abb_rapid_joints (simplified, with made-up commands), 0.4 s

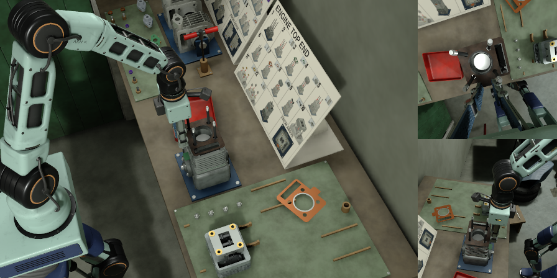R joints -36 22 -18 121 10 39 11, 410 144 182, 0 0 -100, 1 -100 0, 25. Torso joints 400. Base. Camera 258 -830 1469, 14 58 -80, 95 -31 -7
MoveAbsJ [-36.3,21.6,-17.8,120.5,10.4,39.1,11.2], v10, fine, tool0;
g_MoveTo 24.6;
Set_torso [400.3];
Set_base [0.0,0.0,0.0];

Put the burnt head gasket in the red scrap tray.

MoveAbsJ [-37.8,15.2,-19.3,117.9,6.7,47.8,14.3], v150, fine, tool0;
g_MoveTo 16.5;
